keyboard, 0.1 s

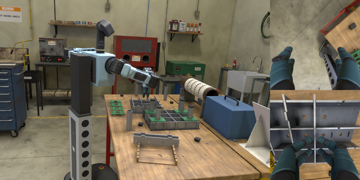R 123 517 1800, 0 100 3, -8 -3 100, 15, tips 19 -15 130, 19 16 131, -19 16 131, -19 -15 131. L -357 387 2138, 0 100 0, 85 0 -52, 112, tips 19 66 131, 19 -66 131, -19 -66 131, -19 66 131. Base. Camera 619, 1 25 97, 100 -6 0

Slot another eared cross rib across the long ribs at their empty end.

-
